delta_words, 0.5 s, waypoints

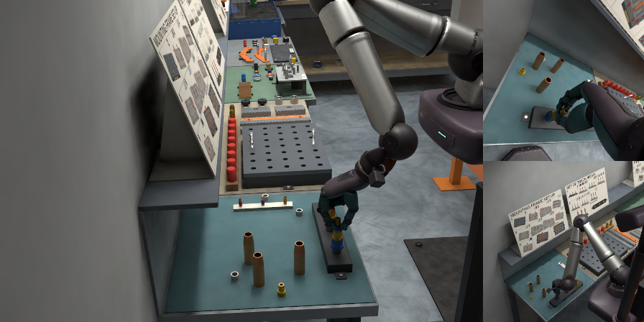R 180 647 960, 0 100 -1, -94 0 34, 9, tips 16 33 124, 24 56 125, 5 58 125, -10 41 57, -22 42 51. Base. Camera 753, -3 45 89, 100 6 0

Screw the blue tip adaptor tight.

R right 2 down 1 near 1 tipaway 1 cw 68 close 9t502517494i499493497m500492496r500502499l500500500 B500499500
